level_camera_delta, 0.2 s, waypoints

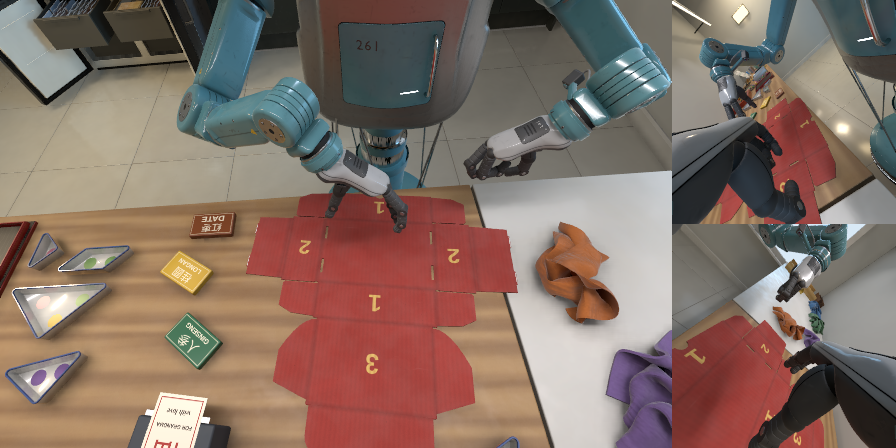R 12 494 325, -3 99 -17, 98 0 -21, 96, tips 15 -12 123, 21 106 124, 4 106 125. L 249 505 407, -7 100 0, 99 7 12, 25, tips 15 -18 108, 17 -73 107, 6 -44 74. Base. Camera 633, -6 84 53, 100 7 0

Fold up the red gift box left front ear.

R501499502500496500500 L476502512499524502501t501500498i499498500m500500501 B500500500
